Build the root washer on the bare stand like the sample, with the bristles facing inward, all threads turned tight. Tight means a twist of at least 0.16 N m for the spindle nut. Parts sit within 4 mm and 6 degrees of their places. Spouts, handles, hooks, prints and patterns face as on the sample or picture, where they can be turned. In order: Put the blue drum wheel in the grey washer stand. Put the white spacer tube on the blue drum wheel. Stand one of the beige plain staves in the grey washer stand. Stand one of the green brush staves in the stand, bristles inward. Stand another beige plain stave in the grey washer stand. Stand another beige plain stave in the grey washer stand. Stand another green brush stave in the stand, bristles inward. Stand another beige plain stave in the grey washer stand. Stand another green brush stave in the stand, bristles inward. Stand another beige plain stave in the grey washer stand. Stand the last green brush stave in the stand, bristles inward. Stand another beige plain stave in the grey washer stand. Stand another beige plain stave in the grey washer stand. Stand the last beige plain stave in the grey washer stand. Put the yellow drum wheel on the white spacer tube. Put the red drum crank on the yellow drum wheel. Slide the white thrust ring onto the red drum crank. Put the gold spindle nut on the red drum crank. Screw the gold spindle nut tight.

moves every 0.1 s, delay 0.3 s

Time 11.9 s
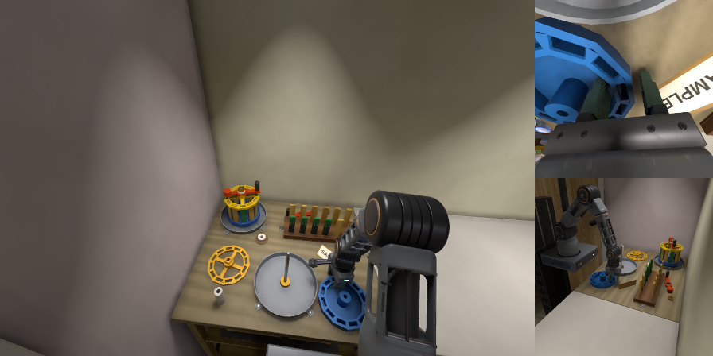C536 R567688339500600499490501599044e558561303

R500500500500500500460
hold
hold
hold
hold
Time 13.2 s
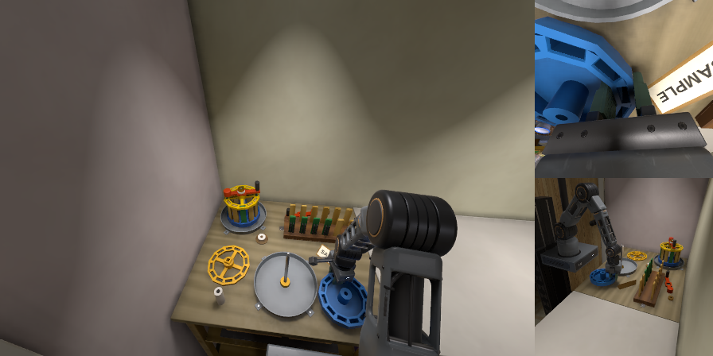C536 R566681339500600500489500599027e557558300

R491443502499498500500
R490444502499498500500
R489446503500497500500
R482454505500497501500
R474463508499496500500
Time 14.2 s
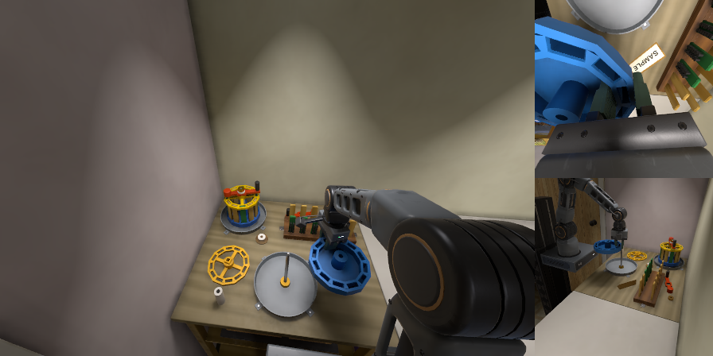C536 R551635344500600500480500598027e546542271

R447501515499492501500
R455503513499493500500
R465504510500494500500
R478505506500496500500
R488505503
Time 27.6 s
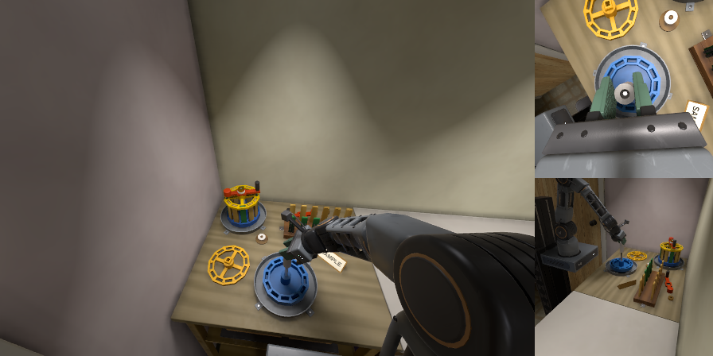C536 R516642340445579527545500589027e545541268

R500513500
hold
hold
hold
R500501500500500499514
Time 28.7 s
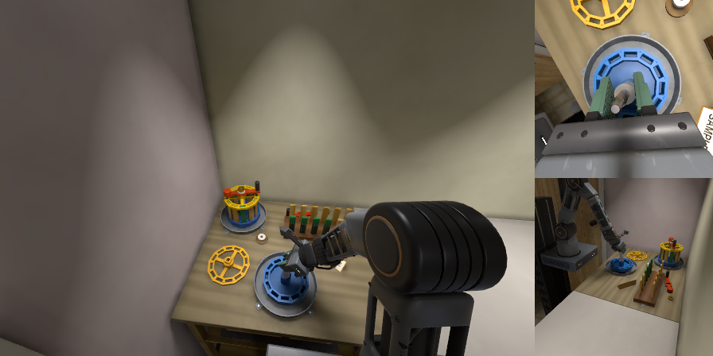C536 R516657340446580527545500589033e544545281

hold
R500494500
R500486500
R500474500
R501465500500500500488
R502456501
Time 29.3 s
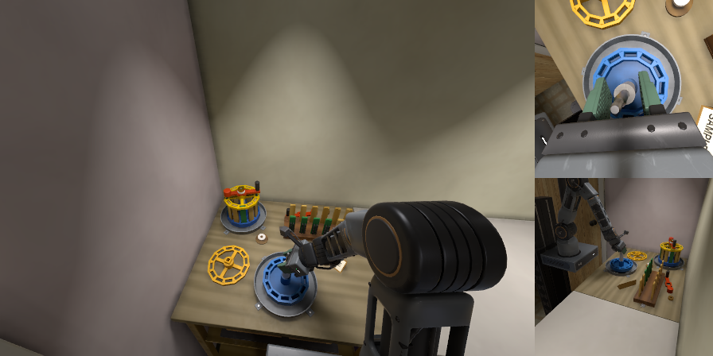C536 R516656340446580527545500589040e544545280

R504453503499499499500
R511460509498498497500
R520471516497497494500
R531484524496495492500
R538493529496494490500
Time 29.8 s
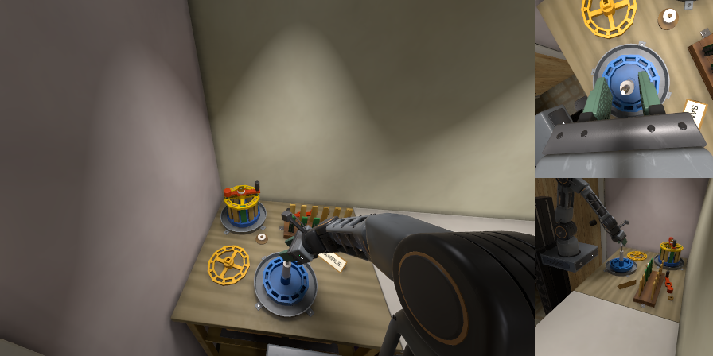C536 R517637340446580527544500590035e545540264

R542501532495494489500
R544505534495493488500
R544509534496493488500
R543514533497493488500
R542519533497494488500
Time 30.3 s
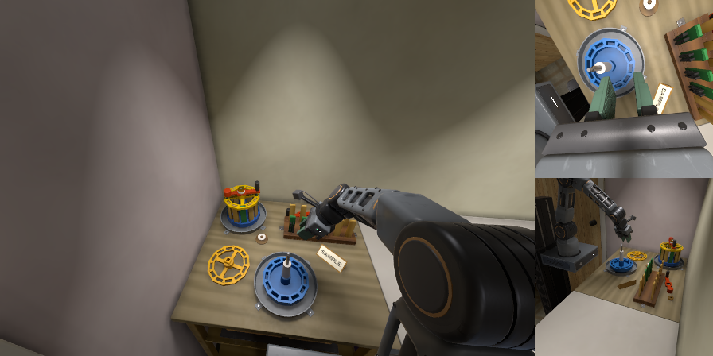C536 R533629353457589517537500593028e547542271

R542522533497494488500
R542523533498494488500
R541524532498493488500
R540524531498494488500
R539524531498494489500
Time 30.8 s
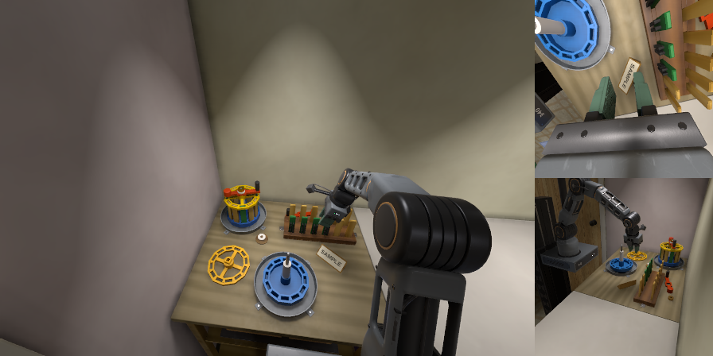C536 R556637370476597506525501597028e553551292

R534522527499495490500
R527519521500495492500
R517514514500497495500
R509510509500498497500
R503506504
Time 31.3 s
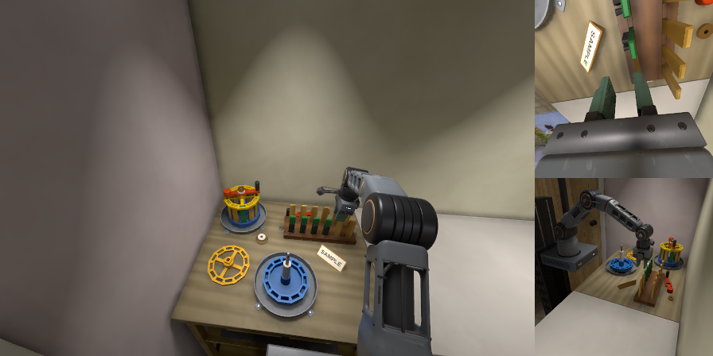C536 R577648385495600500515501599028e560567309

hold
hold
hold
hold
hold
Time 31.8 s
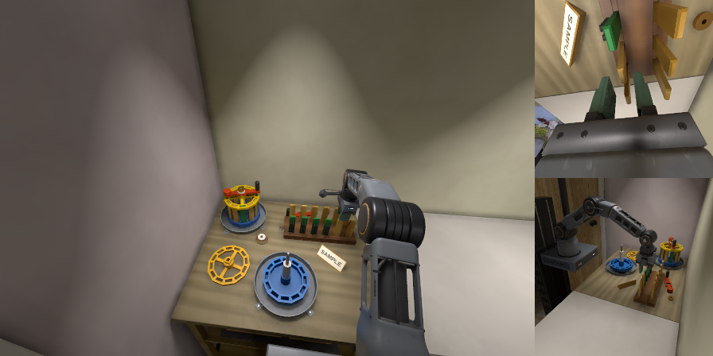C536 R582653390500600499512501599028e562573313

R499504500
R499510499
R499517499501500500500
R499521499501500500472
R500519500
R500514500
R500507500
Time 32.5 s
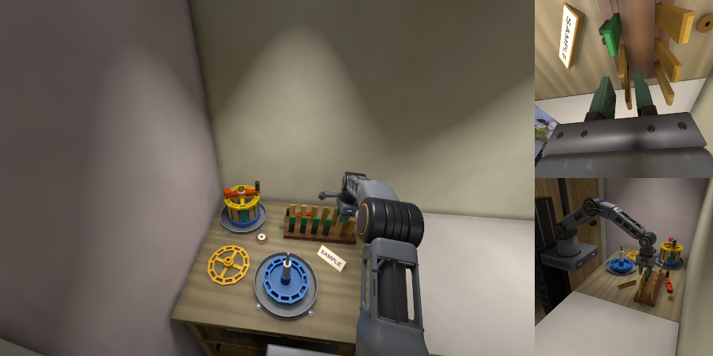C536 R582657389500600500512500599028e562574313

hold
hold
hold
R500495500
R500489500
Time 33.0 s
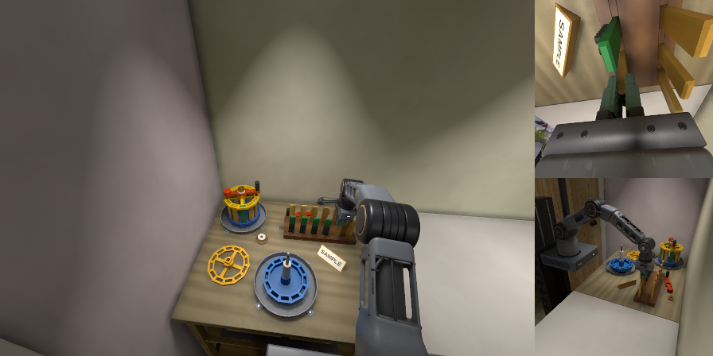C536 R582663389500600500512500599009e562576315

R500479500
R499473498
R495469491500502500500
R490472482499503500500
R484479473500505500500
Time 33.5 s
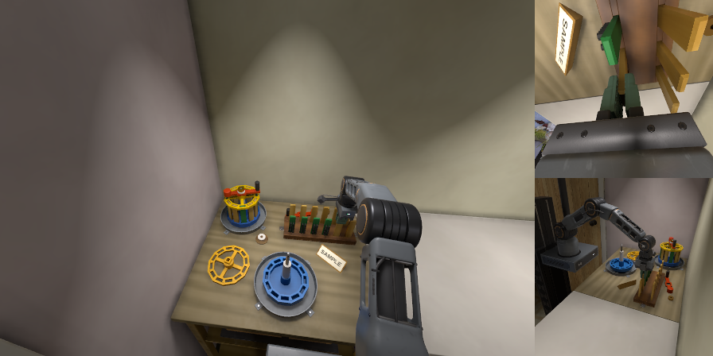C536 R582660389500600500512500599008e562575314

R479487464500506500500
R475494457499507500500
R473498454499507500500
R473500453499507500500
R472500452500507500500
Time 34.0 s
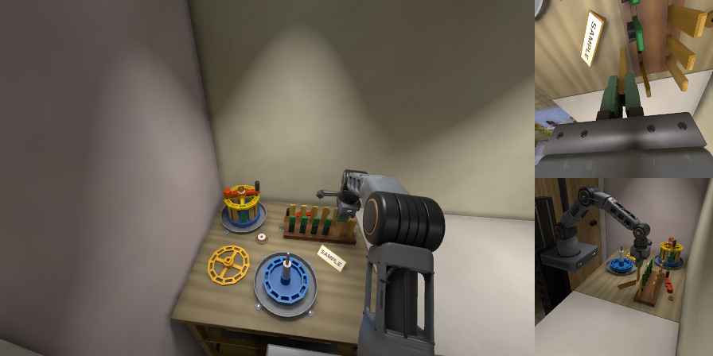C536 R575646378500600501518499598008e557561303

R472500452500508501500
R472500453499508501500
R473500453499508500500
R472500454499507500500
R469499457500507500500
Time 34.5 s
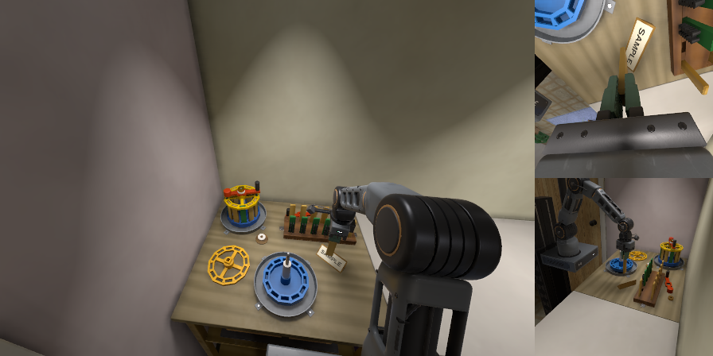C536 R561646354501600501531499595008e550547285

R466499464500507501500
R460500473499508501500
R455500481499508501500
R450500489499507500500
R447500493500507500500
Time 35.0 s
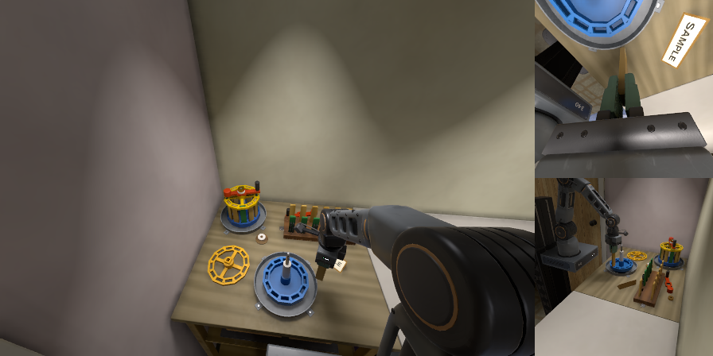C536 R545646331501600501543499590008e545541266

R448503497500507501500
R452505498500507501500
R463508499499505501500
R474510499500503501500
R485510500500502501500
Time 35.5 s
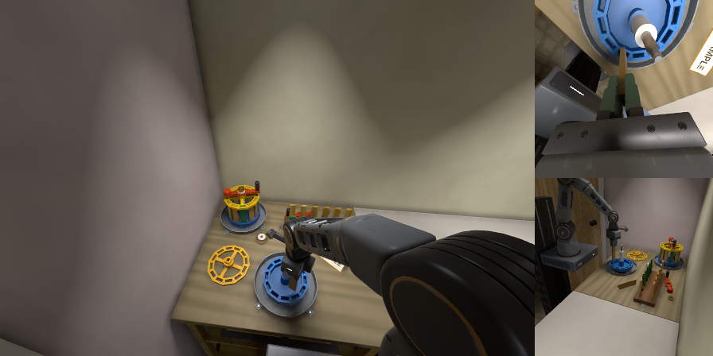C536 R522646325501600501554499584008e541540264

R493508501
R498505501
hold
hold
hold
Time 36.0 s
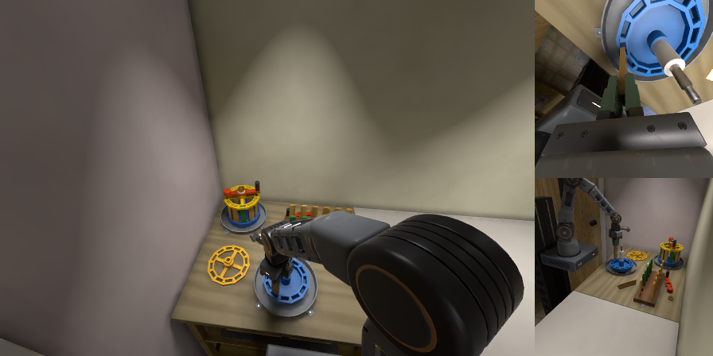C536 R508650324500600500560500580008e536542270

R500501500
R500503500
R500507500500500499500
R500510500
R500513500
R500515500
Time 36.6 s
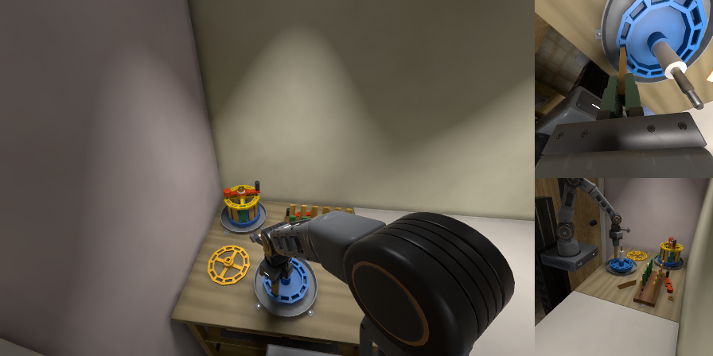C536 R508652325500600500560500580008e535542270

R500513500
R500508500
R500503500
hold
hold
